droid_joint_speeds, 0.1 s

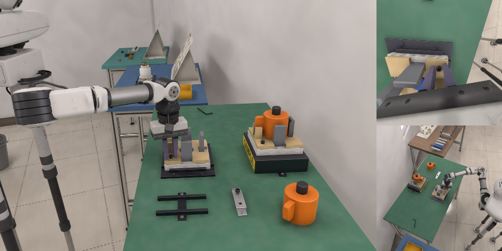R joints 62 107 -91 111 -74 83 114, 695 -46 56, 0 0 -100, -91 -41 0, 19. Torso joints 578. Base. Camera 865 -930 559, -11 91 -41, 99 10 -4

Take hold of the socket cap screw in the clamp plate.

[0.01, -0.17, 0.12, 0.01, -0.13, 0.14, -2.15, 0.83, -0.002, 0.000, 0.000, 0.00]
